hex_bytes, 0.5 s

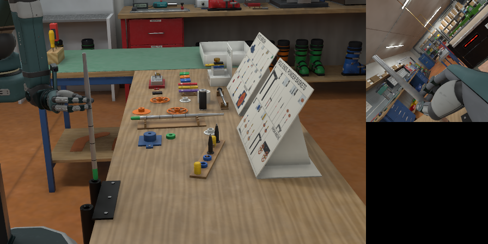R -265 376 1253, 97 -2 -24, -24 -3 -97, 8, tips 15 36 124, 23 59 126, 6 58 125. Base. Camera 631, -1 33 94, 100 2 0

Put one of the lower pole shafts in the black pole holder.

47D7E27EE800800800FFF800800800800800800800800800800800800
